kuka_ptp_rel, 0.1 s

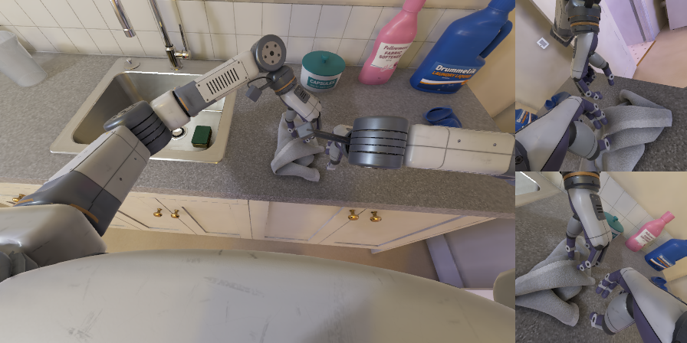R joints 77 50 -83 142 45 -102 98, 418 -161 61, 1 0 -100, 98 -21 1, 34, tips 15 22 124, 23 71 125, 6 71 125, -10 40 66, -21 39 59. L joints 68 12 -65 78 99 -79 -55, 500 -87 52, -4 -9 -99, 41 91 -10, 21, tips 15 -28 124, 24 -65 125, 6 -65 125, -10 -40 66, -21 -39 60. Torso joints 695. Base. Head 5 59. Camera 117 5 481, 51 4 -86, 8 -100 0

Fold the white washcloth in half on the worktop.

R: PTP_REL {A1 -0.03, A2 0.10, A3 0.00, A4 0.04, A5 -0.03, A6 0.07, A7 -0.02}
L: PTP_REL {A1 -0.47, A2 -0.08, A3 -0.20, A4 -0.12, A5 -0.34, A6 0.33, A7 -0.29}
